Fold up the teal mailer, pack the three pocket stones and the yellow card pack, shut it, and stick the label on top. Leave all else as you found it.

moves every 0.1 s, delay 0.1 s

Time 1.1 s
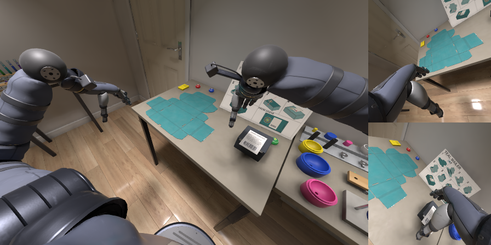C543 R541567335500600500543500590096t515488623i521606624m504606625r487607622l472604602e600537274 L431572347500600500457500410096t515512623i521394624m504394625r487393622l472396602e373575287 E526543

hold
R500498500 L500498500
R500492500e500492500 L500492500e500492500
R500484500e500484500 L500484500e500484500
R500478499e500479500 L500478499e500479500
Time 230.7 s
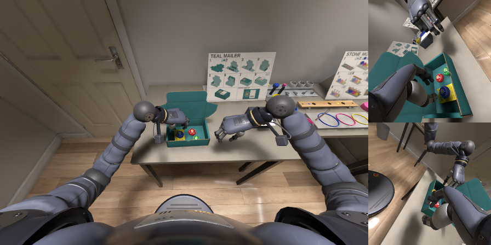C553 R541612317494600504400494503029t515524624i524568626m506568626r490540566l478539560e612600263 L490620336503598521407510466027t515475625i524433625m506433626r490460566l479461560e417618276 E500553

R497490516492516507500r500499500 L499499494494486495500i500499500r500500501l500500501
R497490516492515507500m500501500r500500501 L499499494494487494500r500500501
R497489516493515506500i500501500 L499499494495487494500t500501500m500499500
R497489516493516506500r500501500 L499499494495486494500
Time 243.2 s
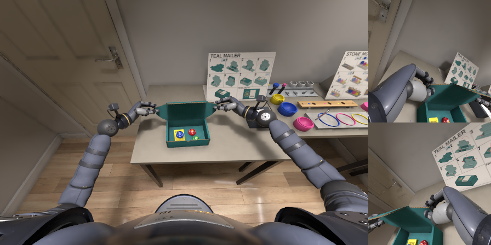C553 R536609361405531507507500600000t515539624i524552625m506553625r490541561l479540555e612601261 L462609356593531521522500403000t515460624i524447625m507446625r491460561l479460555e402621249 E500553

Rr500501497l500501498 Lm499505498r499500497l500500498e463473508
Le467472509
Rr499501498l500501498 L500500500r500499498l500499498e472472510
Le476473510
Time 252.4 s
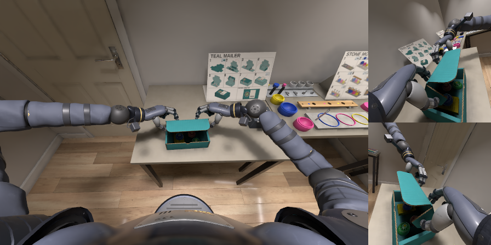C553 R520615341450587497426459554054t516513624i524581625m506581625r490540566l478539559e608601270 L480615339550587503432541439054t516488624i524418625m507419625r490460566l478461559e377548291 E500553

R502515490513500501500 L499516490513500501500t500498500
R501510495508500500500 L499511495508500501500
R500504499503500500500t500501500 Li499502500
Lt500498500
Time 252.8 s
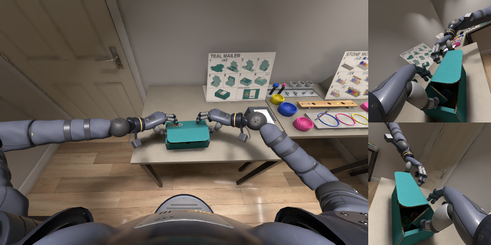C553 R520620338450586510426451547053t516513624i524581625m506581625r490540566l478539559e610603261 L480620336549586515432549446054t516488624i525417625m507419625r490460566l478461559e373560285 E500553

hold
R501500500i499500500 Li499503500
R506495500 L498501500
R512489501t500501500 L497501500
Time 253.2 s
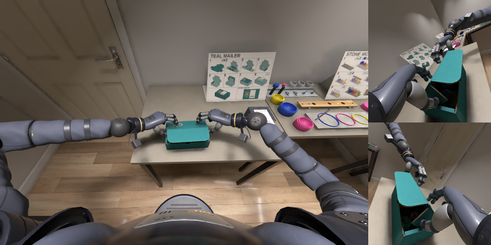C553 R520620338450586511426451547054t516513624i524581625m506581625r490540566l478539559e610603261 L480620336549586516432549446054t516488624i524418625m507419625r490460566l478461559e373560285 E500553

R511484500500502500500t500501500 Lt499498500
R507483499499504499500t500499500i501500500
R504482497496508497500 Li500504500
R502482496494513495500
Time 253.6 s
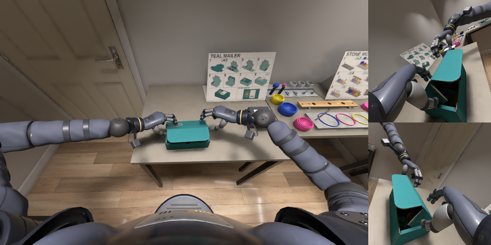C553 R525613338451586511428453551053t515513624i524581625m506581625r490540566l478539559e613600260 L479620336549586515432549446054t515487624i523418625m507419625r490460566l478461559e373560284 E500553

R498483494494516494500 Lt500499500i501504500
R495483492494517494500
R492485490494517495500 Li500505500
R490488490494517495500 Li500505500
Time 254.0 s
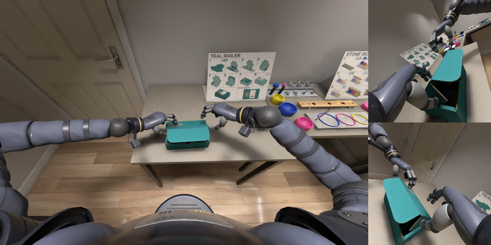C553 R524606335462591514438464570054t515513624i524581625m506581625r490540566l478539559e616596262 L479620336549586515432549446054t515487624i524418625m507419625r490460566l478461559e373560284 E500553

R488491489494517495500
R487493489494517494500
R485496490494516494500 Li500505500
R484498491494516494500
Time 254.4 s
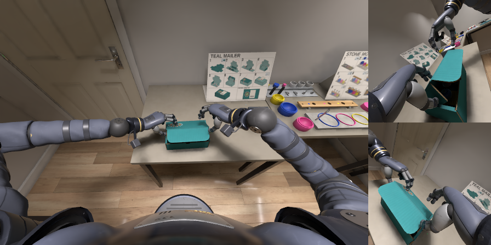C553 R519603330472595514456475586054t515513624i524581625m506581625r490540566l478539559e608601268 L479620336549586516432549446054t515488624i524418626m507419625r490460566l478461559e373560284 E500553

R483501491493517494500
R483502491493517494500
R484505493494516494500
R485509496494515494500 Li499506499
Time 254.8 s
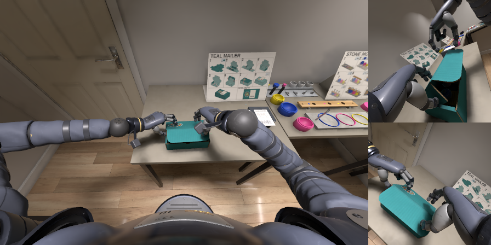C553 R513603326483598510477486596054t515513624i524581625m506581625r490540566l478539559e593607281 L479620336549586515432549446054t515488624i524418626m507419625r490460566l478461559e373560284 E500553

R487512499495513495500
R490514501496510496500 L498500500
R493516503 L488496500
R496516504 L480492503t501499500i500505500
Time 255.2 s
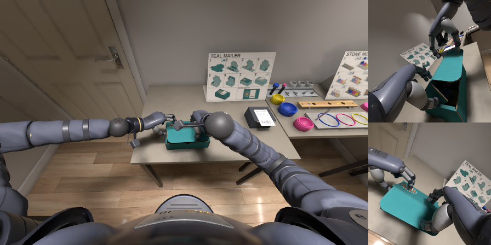C553 R508609326491599506493494600054t515513624i524581625m506581625r490540566l478539559e579609287 L478620336549586515432549446053t515487624i523420625m507419625r490460566l478461559e372560284 E500553

R498510503 L489491515500506502500t500501500
R499504501 L504494528500513505500i500497500
L513496536500516507500i500495500
L516498536500516507500
